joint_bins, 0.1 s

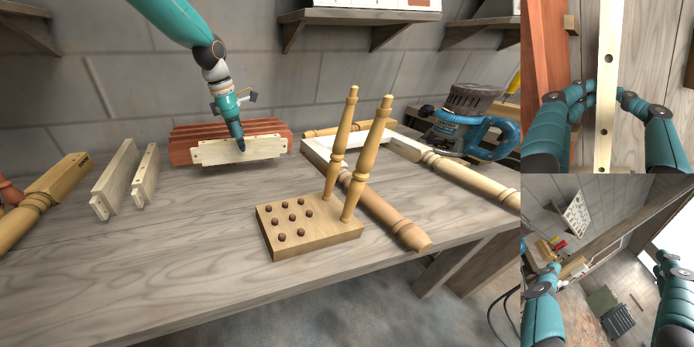R joints 12 48 -2 127 -44 -34 109, 533 -355 1110, 94 -6 35, -34 -44 83, 126, tips 0 -75 146, 12 74 147, -12 74 147. L joints 96 67 -122 73 128 -36 55, 562 393 785, 19 -15 -97, -64 -77 -1, 16, tips 0 16 145, 12 -17 146, -12 -17 146. Torso joints 464. Base. Head 35 34. Camera 179 52 1030, 67 48 -57, 58 -81 0

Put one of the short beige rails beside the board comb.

128 128 128 128 128 128 128 255 128 128 128 128 128 128 128 128 128 125 126 127 127 130 133 127 1 128 128 128 128 128 128 128 128 128 128 128 128 128 128 128
